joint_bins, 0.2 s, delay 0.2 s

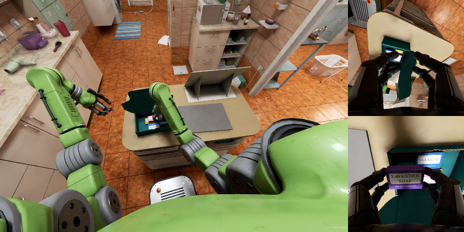R joints -21 7 33 84 102 165 36, 510 -47 972, 10 -1 -100, 3 100 -1, 70, tips 19 -44 146, 18 42 147, -18 42 147, -18 -44 147. L joints 17 7 77 35 101 -165 -94, 561 245 1097, 10 -38 -92, 96 27 -1, 29, tips 19 23 146, 18 -23 147, -18 -23 146, -18 23 146. Torso joints 771. Base. Head -14 57. Camera 102 -16 1605, 53 -13 -84, -24 -97 0

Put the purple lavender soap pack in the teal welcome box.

122 135 121 126 131 125 136 112 128 128 128 128 128 128 128 128 128 128 128 128 128 128 128 128 128 128 128 60 128 128 128 128 128 128 128 128 128 128 128 128 128 128 128 128 128 128
